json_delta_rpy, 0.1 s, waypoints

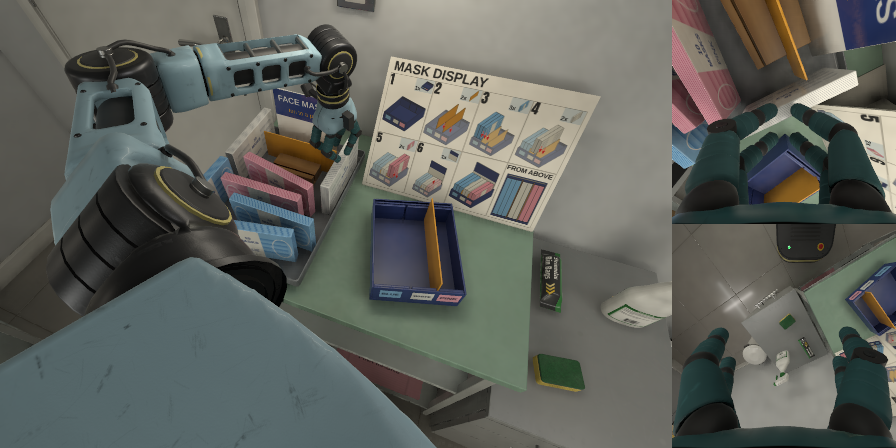R 440 -164 406, 0 0 -100, 0 100 0, 112, tips 19 -66 131, 19 66 131, -19 66 131, -19 -66 131. L 443 489 148, 9 5 -99, 99 6 10, 12, tips 19 14 131, 19 -14 131, -19 -14 131, -19 14 131. Base. Head 51 54. Camera 99 58 639, 36 45 -81, 78 -62 0

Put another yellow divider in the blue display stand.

{"right": {"position": {"x": 0.1, "y": -0.1, "z": -0.1}, "rotation": {"roll": -0.1, "pitch": 0.1, "yaw": 0.0}, "index": {"index_x": 0.0, "index_y": -0.1, "index_z": 0.0}, "middle": {"middle_x": 0.0, "middle_y": -0.1, "middle_z": 0.0}}, "left": {"position": {"x": -3.2, "y": 48.1, "z": -0.4}, "rotation": {"roll": -0.4, "pitch": -1.3, "yaw": 8.2}, "grip": 0.12, "thumb": {"thumb_x": 0.0, "thumb_y": -0.7, "thumb_z": -0.4}, "index": {"index_x": 0.0, "index_y": 0.1, "index_z": -0.1}, "middle": {"middle_x": 0.0, "middle_y": 0.1, "middle_z": -0.1}, "ring": {"ring_x": 0.0, "ring_y": -0.1, "ring_z": -0.3}}, "base": {"forward": -0.2, "left": 0.0, "turn_left": 0.0}, "head": {"pan": -0.2, "tilt": -0.1}}
